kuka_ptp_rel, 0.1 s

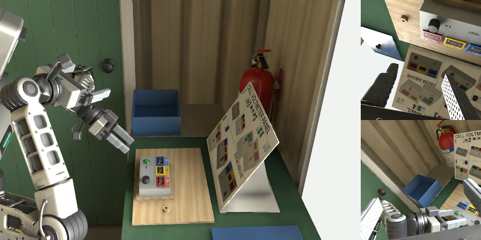R joints 87 30 -19 123 -98 87 52, 357 -59 464, 55 80 -23, 73 -60 -32, 110. L joints 88 43 -75 134 -128 82 -98, 442 69 185, 72 -28 -64, 22 96 -17, 60. Torso joints 361. Camera 472 -994 880, 11 86 -50, 99 -12 2

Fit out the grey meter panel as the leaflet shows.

END
